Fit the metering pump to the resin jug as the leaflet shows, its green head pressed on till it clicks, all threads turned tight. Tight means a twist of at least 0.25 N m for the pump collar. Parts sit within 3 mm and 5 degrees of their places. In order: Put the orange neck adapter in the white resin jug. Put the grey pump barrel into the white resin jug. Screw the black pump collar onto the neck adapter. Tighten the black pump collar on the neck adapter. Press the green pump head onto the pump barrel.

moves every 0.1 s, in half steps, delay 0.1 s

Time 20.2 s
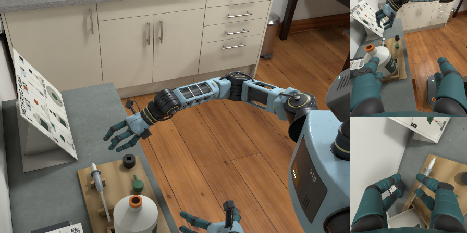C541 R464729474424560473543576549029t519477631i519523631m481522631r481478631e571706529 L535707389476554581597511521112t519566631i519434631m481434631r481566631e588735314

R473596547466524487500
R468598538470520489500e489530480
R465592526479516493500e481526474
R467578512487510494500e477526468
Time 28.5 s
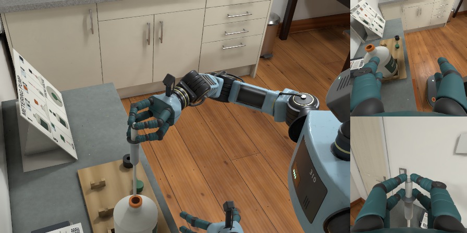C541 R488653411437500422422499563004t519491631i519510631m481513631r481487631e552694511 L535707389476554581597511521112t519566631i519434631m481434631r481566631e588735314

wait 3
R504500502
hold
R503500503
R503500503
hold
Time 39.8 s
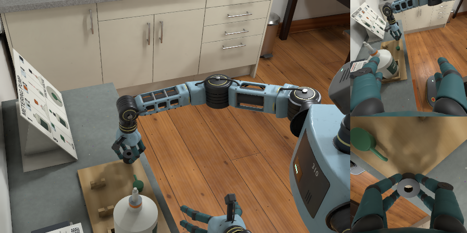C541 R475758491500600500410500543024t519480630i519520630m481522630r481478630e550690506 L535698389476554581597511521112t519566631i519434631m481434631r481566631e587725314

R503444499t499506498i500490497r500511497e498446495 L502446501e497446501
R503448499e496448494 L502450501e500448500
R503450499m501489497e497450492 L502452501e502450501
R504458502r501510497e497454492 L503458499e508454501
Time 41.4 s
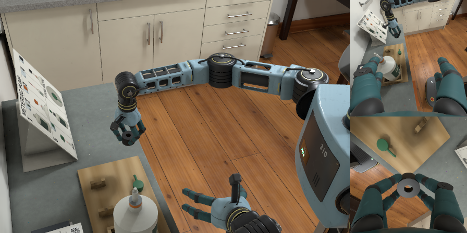C541 R475732490499600500410499543024t519480630i519520630m481522631r481478630e550672508 L535685389476554581597511521112t519566631i519434631m481434631r481566631e589712314

R511372461t499508498i501487496m501484495r501515495
R511376446t499509497i501485495m501483494r501516494 L503498499
R513382431501500498500i501485495m501483494r501516494
R515392417i501486495m501483494r501516494
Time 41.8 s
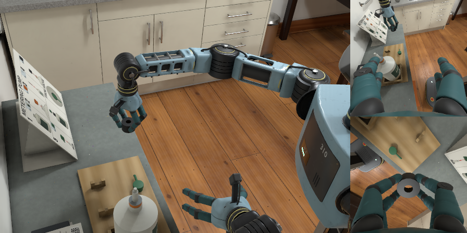C541 R476711483499600500410499543023t519480630i519520630m481522630r481478630e549664507 L535685389476554581597511521112t519566631i519434631m481434631r481566631e588712314

R516402404i501486496m501483494r501516495
R518416394
R519428386i501486495m501483494r501516495
R521440378t499505499i501491497m501488496r501510497
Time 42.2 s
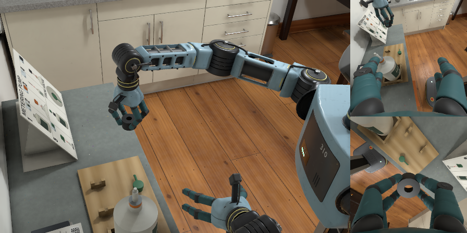C541 R479696466500600501409499543023t519480630i519520630m481522630r481478630e546658499 L535685389476554581597511521112t519566631i519434631m481434631r481566631e588712314

R522452374i501491497m501489496r501510497
R522464370500500500500i501492497m501489496r501510497
R522476370i501492498m501489497r501510497
R523488368
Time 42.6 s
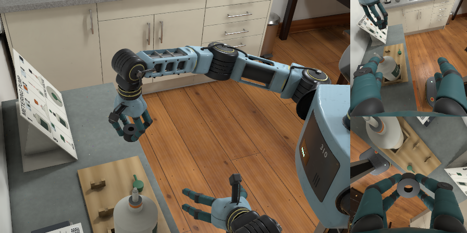C541 R482690444500600501410499543024t519479630i519520630m481522630r481478630e544654486 L535685389476554581597511521112t519566631i519434631m481434631r481566631e588712314

R523496368i501491498m501489497r501511497
R523506373502500501500i501491498m501489497r501510497
R520514380i501490497m501488496r501511497
R518524399t500507498i501489496m501486495r501513496
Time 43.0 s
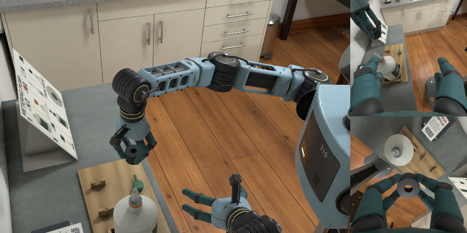C541 R485690422500600502410499543024t519479630i519520631m481522630r481478630e543653469 L535685388476554581597511521112t519566631i519434631m481434631r481566631e588712314

R516528420t500508498i501488496m501485495r501514496
R513528447i501487495m501485494r501515495
R508524466t499507498i501490497m501488496r501512496
R505516485t499504499i501493498m501490497r501509497
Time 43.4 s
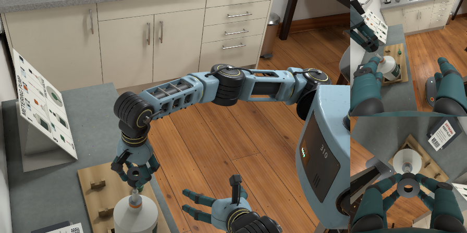C541 R487695411500600502410499543024t519480630i519520630m481522630r481478630e545654459 L535685388476554581597511521112t519566631i519434631m481434631r481566631e588712314

R504508495i501493498m501491498r501509498
Ri501493498m501491498r501509498
Ri501493498m501491497r501510497
Ri501493498m501490497r501510497
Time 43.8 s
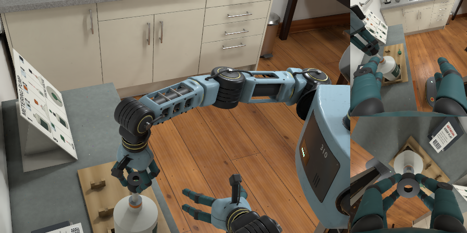C541 R487696410500600502410499543024t519479631i519520631m481522630r481477630e545655458 L535685388476554581597511521112t519566631i519434631m481434631r481566631e588712314

Ri501493498m501491497r501510497
Ri501493498m501491497r501509497
Ri502493498m502491497r502509497
Ri502493498m502491497r502509497
Ri502493498m502490498r502510498
Ri502493497m502490497r502510497
Ri502492497m502490497r502510497
R505498504t499505499i502492498m502490497r502510497
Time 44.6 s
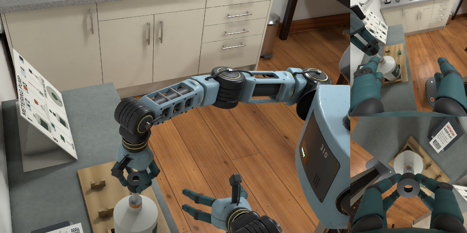C541 R487696410500600502410499543024t519479631i519520630m481522630r481477630e545655458 L535685388476554581597511521112t519566631i519434631m481434631r481566631e588712314

Ri502492498m502490497r502510497
Ri502492498m502490497r502510497
Ri502492498m502490497r502510497
Ri502493498m502490497r502510497
Ri502493498m502491497r502509497
Ri502493498m502491497r502509497
R503506503i502494498m502491497r502508497
R503522503t499504499i502494499m502491498r502508498
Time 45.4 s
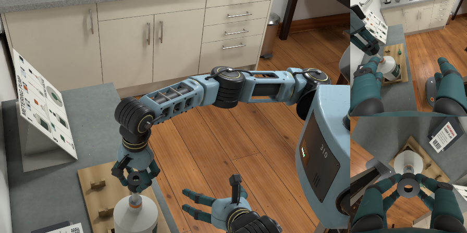C541 R487696410500600502410499543025t519479631i519520631m481522630r481478630e545655458 L535685388476554581597511521112t519566631i519434631m481434631r481566631e588712314

R501536503498500499500i502494498m502491498r502508498
R501544503i502493498m502491497r502509498
R500548504496500500500i502493498m502490497r502509498
R503548503i502493498m502490497r502509498
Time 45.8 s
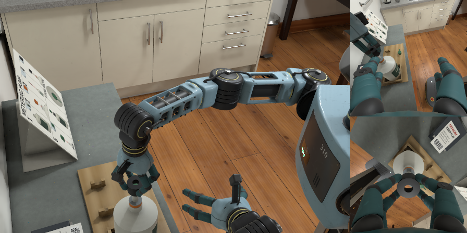C541 R487702410500600502410499543025t519479631i519520631m481522630r481477630e544658460 L535685388476554581597511521112t519566631i519434631m481434631r481566631e588712314

R503544503i502493498m502491498r502509498
R503534503i502493498m502491498r502509498
R503524503i502494498m502491498r502508498
Ri502494498m502491497r502508497
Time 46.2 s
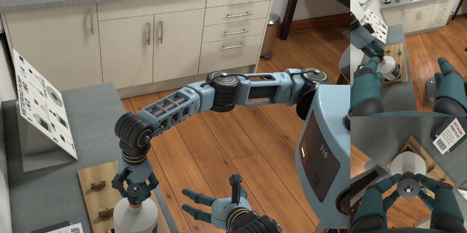C541 R487709410500600500410500543025t519479631i519520631m481522630r481478630e543662462 L535685388476554581597511521112t519566631i519434631m481434631r481566631e588712314

Ri502494498m502491497r502508498
Ri502494499m502491498r502508498
Ri502494498m502491497r502508498
Ri502494498m502491497r502508497
Ri502494498m502491497r502508498
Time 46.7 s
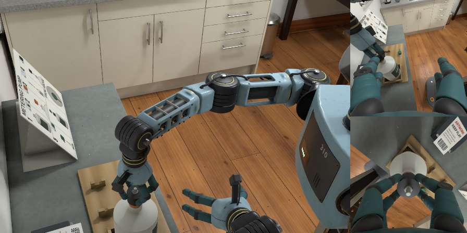C541 R487710410500600500410500543025t519479631i519520631m481522630r481477630e543662462 L535685388476554581597511521112t519566631i519434631m481434631r481566631e588712314

R504502502i502494499m502491498r502508498
R505504502i502493498m502491497r502508498
R505508502t499505498i502493498m502491497r502509498
R505508502500496500500i502493498m502491497r502509498
R503508503500478500500i502493498m502491498r502508498
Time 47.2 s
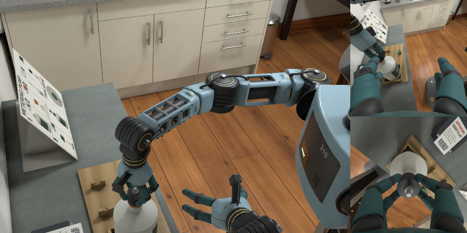C541 R487711410500600500410500543025t519479631i519520631m481522630r481478630e543663462 L535685388476554581597511521112t519566631i519434631m481434631r481566631e588712314

R503506503500454500500i502492497m502489497r502510497
R503508503500424500500t500507498i502490497m502487496r502512496
R504508502500402500500t500509498i502487496m502484495r502515495
R503502503500390500500t499511497i502484495m502481494r502518494
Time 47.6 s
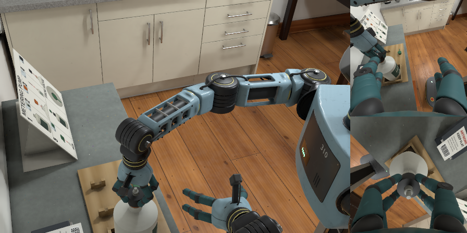C541 R487713410500600500401500515024t519480630i519520630m481522630r481478630e543663462 L535685388476554581597511521112t519566631i519434631m481434631r481566631e588712314

R503500503500390500500i502483494m502481493r502518494
R503502503500400500500i502485494m502482493r502517494
R503504503500418500500t499509497i502486495m502484494r502516495
R504504502500448500500t499508498i502487496m502485495r502515496
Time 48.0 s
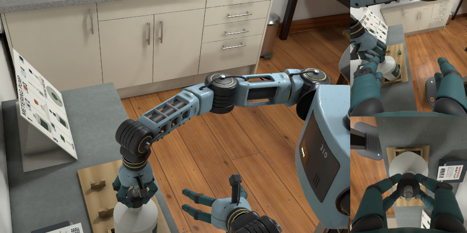C541 R487713410500600500411500455023t519480630i519520630m481522630r481478630e543663463 L535685388476554581597511521112t519566631i519434631m481434631r481566631e588712314

R504502502500474500500i502488496m502485495r502514495
Ri502489496m502486495r502514495
Rt499507498i502489497m502486496r502513496
R503498503t499505498i502492498m502489497r502510497
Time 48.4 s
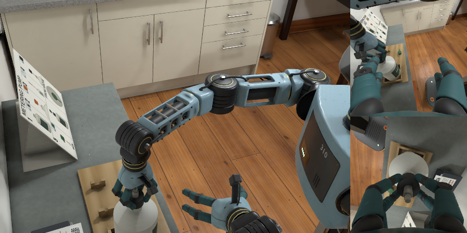C541 R487714410500600500420500440024t519480631i519520630m481522630r481478630e543664463 L535685388476554581597511521112t519566631i519434631m481434631r481566631e588712314

Rt499504499i502495499m502492498r502508498
R503500503i502494498m502492497r502507498
R503502503i502493498m502491497r502508498
R503504503500514500500i502493498m502490497r502508498
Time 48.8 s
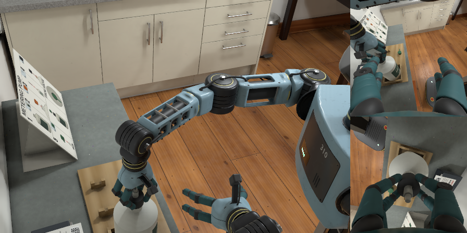C541 R487714410500600500420500440025t519479631i519520631m481522630r481478630e543664463 L535685388476554581597511521112t519566631i519434631m481434631r481566631e588712314

R503506503500538500500i502493498m502490498r502509498
R504506502500570500500i503493498m502490497r502509497
R504506502500600500500t499506498i502492498m502489497r502511497
R504506502500618500500t499507498i502490497m502487496r502512496
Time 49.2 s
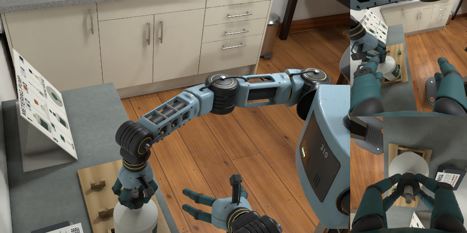C541 R487714410500600500407500462024t519479631i519520630m481522630r481477630e543664462 L535685388476554581597512521112t519566631i519434631m481434631r481566631e588712314

R501504503500628500500t499508497i502489496m502486495r502514495
R503502503500632500500i502488496m502485495r502514495
R505500504500632500500i502488496m502485495r502514495
R505502504499632502500t500509498i502488496m502484495r502515495
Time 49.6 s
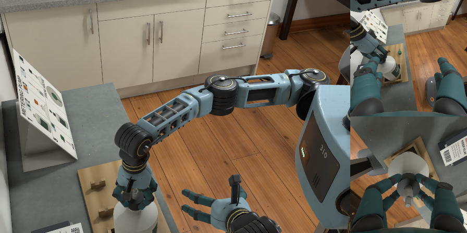C541 R487715409500600500410500543024t519480630i519520630m481522630r481478630e543664462 L534685388476554581597511521112t519566631i519434631m481434631r481566631e588712314

R505504504500632500500t500510497i502486495m502483494r502516495
R505506504500632500500i502486495m502482494r502517494
R505508504500634500500t499509497i502486495m502483494r502516495
R505508502500634500500i503486495m502484494r503515495
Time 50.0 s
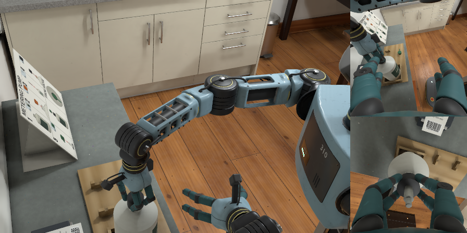C541 R487716410500600500456500590023t519480630i519520630m481522630r481478630e543665462 L535685388476554581597511521112t519566631i519434631m481434631r481566631e588712314

R505506502500632500500i503487495m503484494r503515495
R505506502500632500500i503487496m503484495r503515495
R505506502500632500500i503487496m503484495r503515495
R505506502500632500500i503486495m503483494r503516494
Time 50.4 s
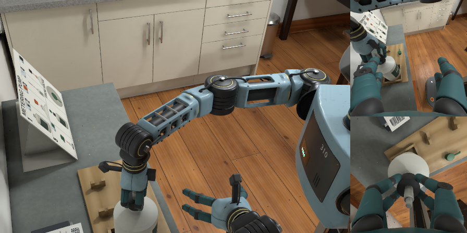C541 R487716410500600500540500591023t519480630i519520630m481522630r481478630e543665463 L535685388476554581597511521112t519566631i519434631m481434631r481566631e588712314

R504506502498632499500i503486495m503483494r503516494
R504506502498632499500i503486495m503483494r503516495
R504506502498632499500i503486495m503483494r503516495
R504506502501632498500i503485495m503482494r503517495
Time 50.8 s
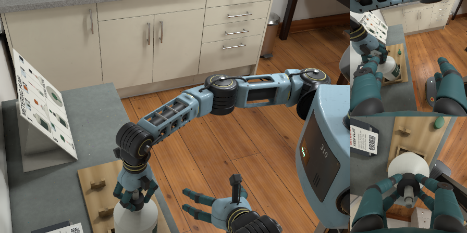C541 R487716410499600500589501547023t519480630i519520630m481522630r481478630e543665463 L535685389476554581597511521112t519566631i519434631m481434631r481566631e588712314

R504506502501632498500i503486495m503482494r503517494
R502506501501634498500i503486495m503482494r503517494
R502506501500634500500i503486495m503483494r503517494
R502504501500632500500i503486495m503483494r503516494
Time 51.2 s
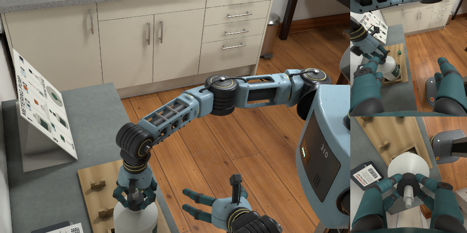C541 R487716410500600500596500472023t519480630i519520630m481522630r481478630e543665462 L535685388476554581597511521112t519566631i519434631m481434631r481566631e588712314

R502504501500632500500i503486495m503483494r503517494
R502506501498632499500i503485495m503482494r503517494
R502506501498632499500i503485495m503482494r503517494
R501504503498632499500i503485495m503482494r503517494
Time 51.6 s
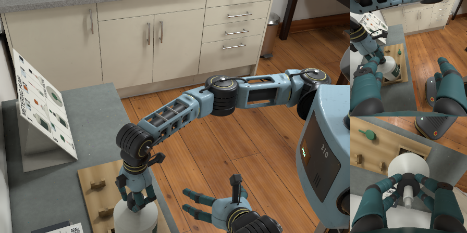C541 R487716410500600500549500413023t519480630i519520630m481522630r481478630e543665462 L535685388476554581597511521112t519566631i519434631m481434631r481566631e588712314

R501504503500632500500i503485495m503482494r503517494
R501504503500624500500i503485495m503482494r503517494
R501504503500608500500i503485495m503482494r503517494
R501504503500578500500i503486495m503482494r503517494
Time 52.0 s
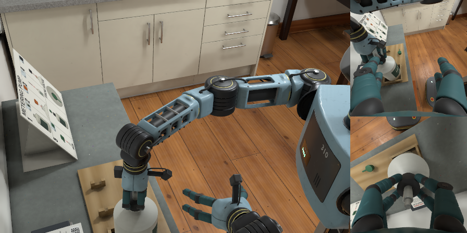C541 R487716410500600500477500403023t519480630i519520630m481522630r481478630e543666462 L535685388476554581597511521112t519566631i519434631m481434631r481566631e588712314

R501504503500546500500i503486495m503482494r503517494
Ri503486495m503482494r503517494
Ri503485495m503482494r503517494
Ri503485495m503482494r503517494
